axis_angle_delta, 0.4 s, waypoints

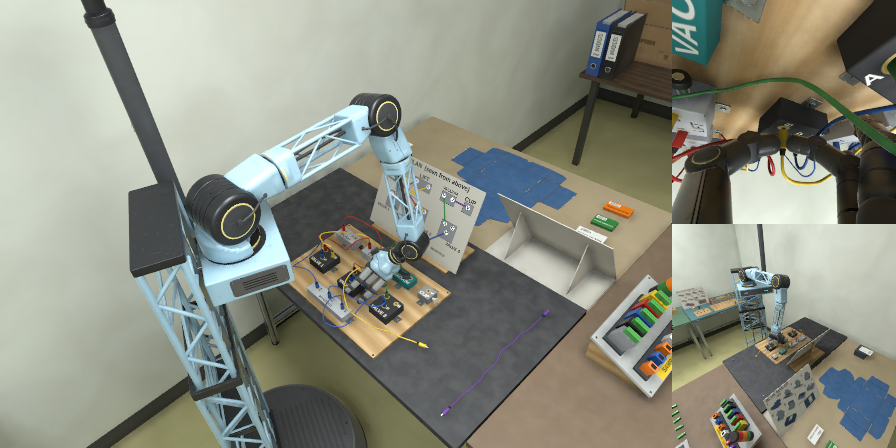R 449 213 66, -52 44 -73, -64 -76 0, 5, tips 0 -16 158, 30 94 177, 0 12 161, -30 94 177. Camera 100 -960 1393, 17 74 -66, 94 -32 -11

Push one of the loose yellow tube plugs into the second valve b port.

position: -0.1 0.0 -0.4; rotation: -0.81 -0.59 -0.04 0.1; gripper: 0.0; thumb: 0.0 1.4 -0.8; index: 0.0 0.0 0.0; middle: 0.0 -2.2 -1.4; ring: 0.0 0.0 0.0
